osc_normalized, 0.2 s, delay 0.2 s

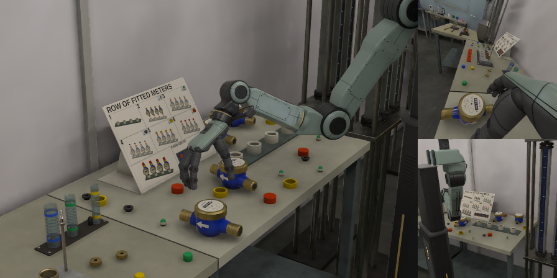R 128 656 144, -28 1 -96, 6 100 -1, 104, tips 19 -6 149, 27 117 150, 5 118 150, -16 119 145. Base. Camera -1325 1572 941, 79 -49 -37, -53 -85 0

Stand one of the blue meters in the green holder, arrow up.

[-0.071, 0.042, -0.108, -0.005, 0.019, 0.069, -0.81, 0.000, 0.000, 0.000, 0.000, 0.000, 0.000, 0.000, 0.000, 0.000, 0.000, 0.000, 0.000, 0.000, 0.000, 0.000]
